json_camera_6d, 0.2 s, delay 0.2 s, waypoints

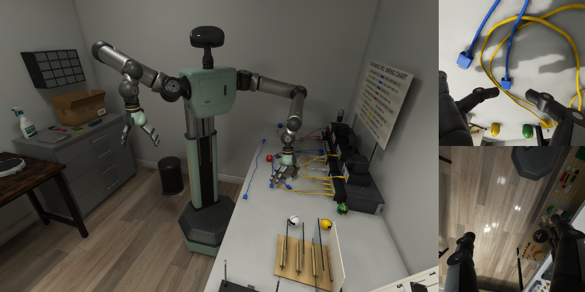R -359 -20 951, 2 88 47, 100 -5 6, 126, tips 0 -75 145, 23 74 147, 0 74 147, -23 74 147. L 391 185 1184, 8 98 20, 91 -15 39, 40, tips 0 30 129, 23 -103 129, 0 -27 131, -23 -102 129. Base. Camera 764, -2 -89 -46
{"right": {"position": [-0.359, -0.020, 0.951], "rotation": [-0.080, -0.466, 0.881, 0.997, -0.054, 0.061], "gripper": 0.126, "thumb": [0.000, -0.075, 0.145], "index": [0.023, 0.074, 0.147], "middle": [0.000, 0.074, 0.147], "ring": [-0.023, 0.074, 0.147]}, "left": {"position": [0.391, 0.185, 1.184], "rotation": [-0.411, -0.148, 0.900, 0.908, -0.154, 0.389], "gripper": 0.040, "thumb": [0.000, 0.030, 0.129], "index": [0.023, -0.103, 0.129], "middle": [0.000, -0.027, 0.131], "ring": [-0.023, -0.102, 0.129]}, "base": [0.000, 0.000, 0.000]}

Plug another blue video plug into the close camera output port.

{"right": {"position": [-0.359, -0.019, 0.951], "rotation": [-0.082, -0.462, 0.883, 0.996, -0.059, 0.062], "gripper": 0.126, "thumb": [0.000, -0.075, 0.145], "index": [0.023, 0.074, 0.147], "middle": [0.000, 0.074, 0.147], "ring": [-0.023, 0.074, 0.147]}, "left": {"position": [0.382, 0.197, 1.163], "rotation": [-0.415, -0.144, 0.898, 0.904, -0.179, 0.389], "gripper": 0.031, "thumb": [0.000, 0.027, 0.129], "index": [0.023, -0.100, 0.131], "middle": [0.000, -0.016, 0.127], "ring": [-0.023, -0.101, 0.130]}, "base": [0.000, 0.000, 0.000]}
